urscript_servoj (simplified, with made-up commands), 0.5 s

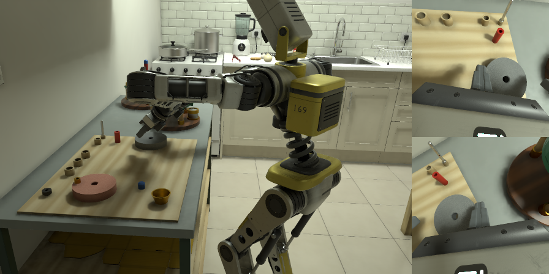R joints 80 -6 -93 69 -136 61 63, 551 162 82, 61 28 -74, 42 -91 0, 0. L joints 103 62 -123 122 38 -71 -79, 481 313 82, 61 28 -74, 42 -91 0, 0. Torso joints 387. Base. Camera -598 1010 575, 66 -65 -37, -69 -72 2
right: servoj([1.3885, -0.1114, -1.6173, 1.2101, -2.3698, 1.0732, 1.0960])
right: rq_move(255)
left: servoj([1.7954, 1.0787, -2.1450, 2.1353, 0.6713, -1.2365, -1.3748])
left: rq_move(255)
set_torso([0.387])
set_base([0.000, 0.000, 0.0000])

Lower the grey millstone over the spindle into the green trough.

right: servoj([1.3133, -0.1333, -1.6602, 1.1592, -2.4471, 1.0078, 1.1351])
right: rq_move(254)
left: servoj([1.6857, 1.0175, -2.1593, 2.0695, 0.5841, -1.1958, -1.2933])
left: rq_move(254)
set_base([0.000, 0.000, 0.0001])
